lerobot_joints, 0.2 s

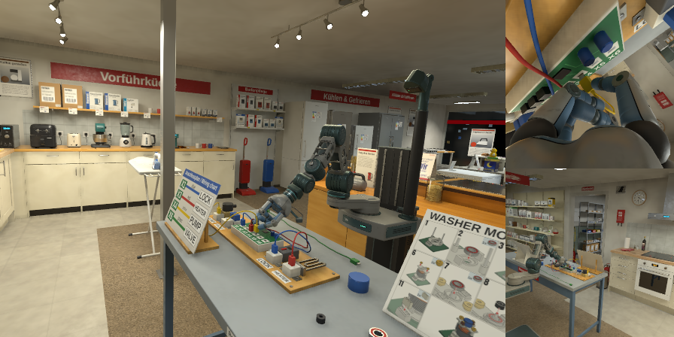R joints 15 -38 23 120 20 -12 13, 743 62 82, 79 -2 -61, 61 10 79, 0, tips 0 21 129, 17 0 155, 0 -19 96, -17 0 155. Torso joints 554. Base. Camera 1295 1003 467, -47 -87 -15, -88 47 5
{"j1.pos": 14.6, "j2.pos": -37.8, "j3.pos": 22.6, "j4.pos": 120.4, "j5.pos": 19.5, "j6.pos": -12.2, "j7.pos": 13.2, "grip.pos": 0, "thumb_x.pos": 0.0, "thumb_y.pos": 20.9, "thumb_z.pos": 129.2, "index_x.pos": 16.7, "index_y.pos": 0.0, "index_z.pos": 154.9, "middle_x.pos": 0.0, "middle_y.pos": -18.6, "middle_z.pos": 96.3, "ring_x.pos": -16.6, "ring_y.pos": 0.0, "ring_z.pos": 154.8, "t1.pos": 554.1, "forward.pos": 0.0, "left.pos": 0.0, "turn_left.pos": 0.0}

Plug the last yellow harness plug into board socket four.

{"j1.pos": 14.7, "j2.pos": -37.6, "j3.pos": 24.0, "j4.pos": 120.1, "j5.pos": 19.2, "j6.pos": -13.3, "j7.pos": 13.4, "grip.pos": 0, "thumb_x.pos": 0.0, "thumb_y.pos": 28.7, "thumb_z.pos": 121.0, "index_x.pos": -2.0, "index_y.pos": 0.0, "index_z.pos": 144.0, "middle_x.pos": 0.0, "middle_y.pos": -23.5, "middle_z.pos": 98.6, "ring_x.pos": 2.0, "ring_y.pos": 0.0, "ring_z.pos": 144.1, "t1.pos": 554.0, "forward.pos": -0.1, "left.pos": 0.0, "turn_left.pos": 0.0}
